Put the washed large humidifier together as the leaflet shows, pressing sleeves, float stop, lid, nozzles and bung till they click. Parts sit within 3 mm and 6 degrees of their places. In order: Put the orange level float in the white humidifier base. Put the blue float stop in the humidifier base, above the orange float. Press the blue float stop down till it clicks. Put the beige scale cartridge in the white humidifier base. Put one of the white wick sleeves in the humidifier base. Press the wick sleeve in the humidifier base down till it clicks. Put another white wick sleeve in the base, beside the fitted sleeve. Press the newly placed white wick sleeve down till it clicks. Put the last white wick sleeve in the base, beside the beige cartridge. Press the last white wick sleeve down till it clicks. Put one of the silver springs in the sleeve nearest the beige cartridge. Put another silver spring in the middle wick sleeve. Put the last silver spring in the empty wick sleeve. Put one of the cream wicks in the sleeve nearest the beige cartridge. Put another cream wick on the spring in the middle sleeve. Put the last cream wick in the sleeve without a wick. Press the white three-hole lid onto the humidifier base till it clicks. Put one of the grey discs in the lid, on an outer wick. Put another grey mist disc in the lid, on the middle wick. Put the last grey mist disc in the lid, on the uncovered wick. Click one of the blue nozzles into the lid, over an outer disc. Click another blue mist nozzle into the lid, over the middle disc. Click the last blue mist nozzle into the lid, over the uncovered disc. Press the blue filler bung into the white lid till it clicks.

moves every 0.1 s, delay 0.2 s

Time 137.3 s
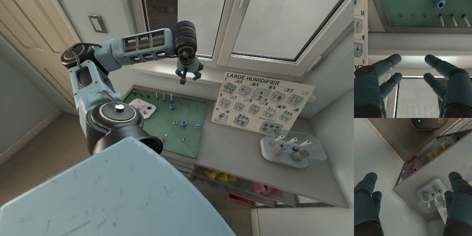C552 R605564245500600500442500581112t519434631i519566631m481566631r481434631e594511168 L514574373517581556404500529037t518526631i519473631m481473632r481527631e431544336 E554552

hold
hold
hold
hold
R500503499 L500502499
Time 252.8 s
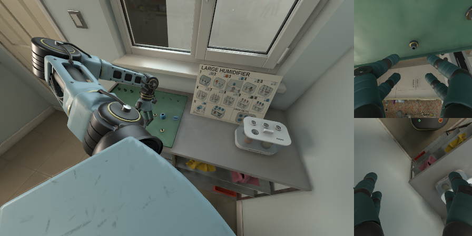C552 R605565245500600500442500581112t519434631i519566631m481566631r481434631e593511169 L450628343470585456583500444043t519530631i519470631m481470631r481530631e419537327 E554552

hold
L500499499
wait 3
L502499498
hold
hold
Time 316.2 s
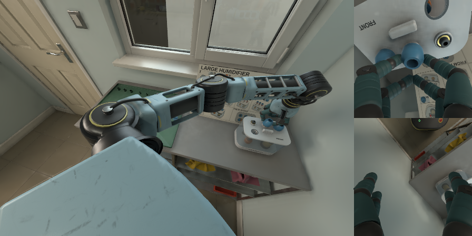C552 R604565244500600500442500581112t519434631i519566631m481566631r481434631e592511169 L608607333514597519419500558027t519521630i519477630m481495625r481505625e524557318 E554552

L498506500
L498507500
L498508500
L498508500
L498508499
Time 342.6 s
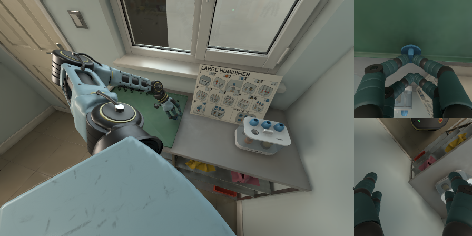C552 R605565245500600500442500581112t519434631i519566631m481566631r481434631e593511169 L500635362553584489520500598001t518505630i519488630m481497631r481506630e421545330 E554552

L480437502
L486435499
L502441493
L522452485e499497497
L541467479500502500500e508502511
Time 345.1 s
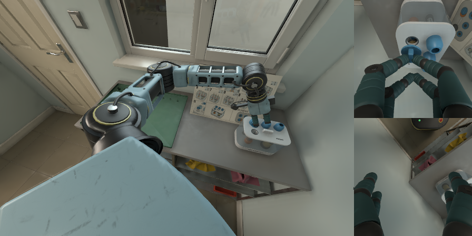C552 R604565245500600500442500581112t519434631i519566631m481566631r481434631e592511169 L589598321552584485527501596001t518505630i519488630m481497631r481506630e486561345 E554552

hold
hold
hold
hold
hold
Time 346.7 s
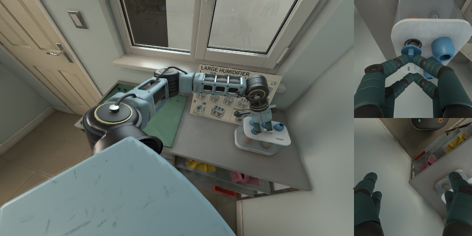C552 R604565245500600500442500581112t519434631i519566631m481566631r481434631e592511169 L593606320552584486527500596001t518505630i519488630m481497631r481506630e489565343 E554552

L501506502
L500506501
L499507500
L499507500
L499507500
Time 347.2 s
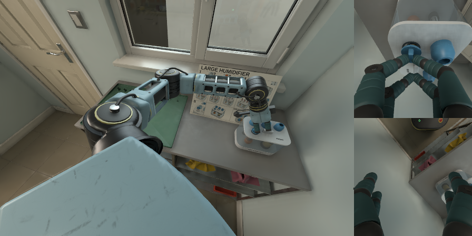C552 R604565245500600500442500581112t519434631i519566631m481566631r481434631e592511169 L594608320551584484528501596001t518505630i519488630m481497631r481506630e490565342 E554552

L499507499
L499507499
L499509500
L499511500
L499513500
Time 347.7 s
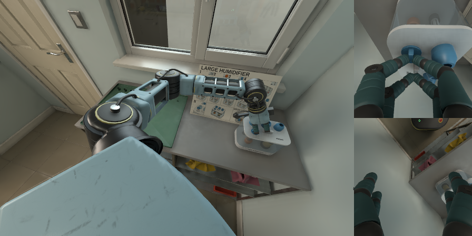C552 R604565245500600500442500581112t519434631i519566631m481566631r481434631e593511169 L594610321552584484527501596001t518505630i519488630m481497631r481506630e490566343 E554552

L499515500t501474483i500538473
L500501501500500500500
hold
hold
L499501500
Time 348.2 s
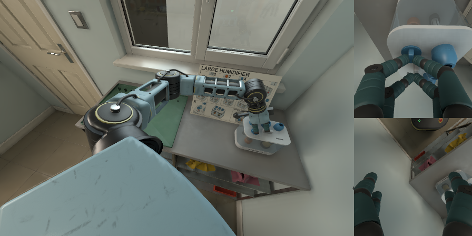C552 R605565245500600500442500581112t519434631i519566631m481566631r481434631e593511170 L595610321552584484527501596001t518505630i519488630m481497631r481506630e491566343 E554552

hold
hold
L498499500t500478486i500534478m500533474r500468476
L498498500t500490495i500516493m500515491r500485492
L499497500t500501500i500499500m500499500r500501500
Lt500503500i500497500m500497500r500503500
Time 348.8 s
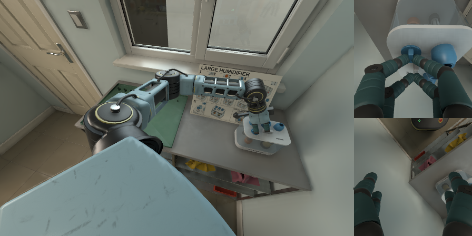C552 R604565245500600500442500581112t519434631i519566631m481566631r481434631e593511169 L594610321552584484527501596001t518505630i519488630m481497631r481506630e490566342 E554552

L499496499t500504500i500496500m500496500r500504500
L499495499t500515500i500486500m500484500r500513500
L498485499t500515501i500486500m500484500r500513500
L497474498i500493500
L490460491i500502500r500506500
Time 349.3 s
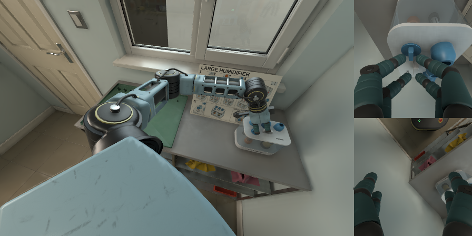C552 R604565244500600500442500581112t519434631i519566631m481566631r481434631e593511169 L594609320552584484527501596021t518516630i519478631m481486631r481515631e490566342 E554552

L481453481i500504500m500497500
L470454471
L462459463
L460466461
L463471464
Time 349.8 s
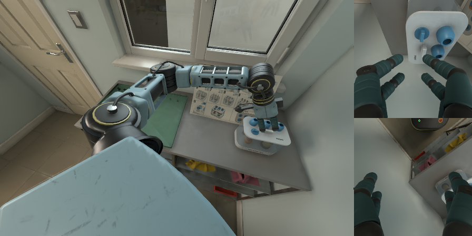C552 R604565244499600500442500581112t519434631i519566631m481566631r481434631e592511169 L587592314552584485527501596030t518523631i519477631m481477631r481523631e487561344 E554552

L471479472
L479485480
L488492487
hold
hold
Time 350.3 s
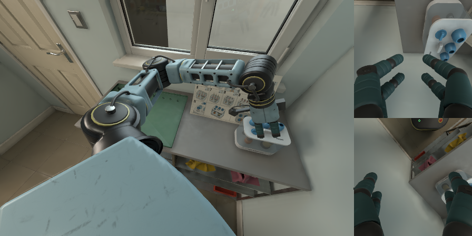C552 R604565245500600500442500581112t519434631i519566631m481566631r481434631e593511169 L575582302552584485527500596030t518523631i519477631m481477631r481523631e482557347 E554552

L499499499
hold
hold
hold
hold
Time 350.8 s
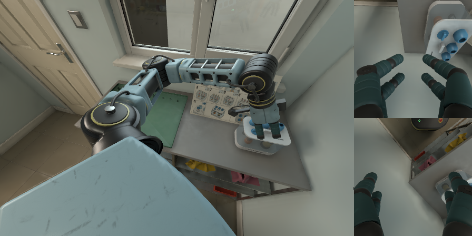C552 R604565245500600500442500581112t519434631i519566631m481566631r481434631e593511169 L574582301552584484527501596030t518523631i519477631m481477631r481523631e482556347 E554552

hold
hold
hold
hold
hold
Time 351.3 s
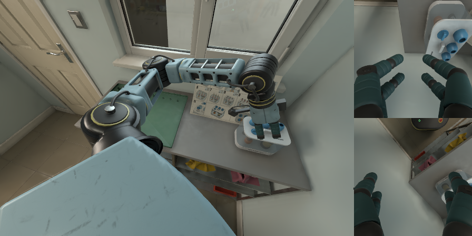C552 R604565245500600500442500581112t519434631i519566631m481566631r481434631e593511169 L574582301552584484527501596030t518523631i519477631m481477631r481523631e482556347 E554552

done
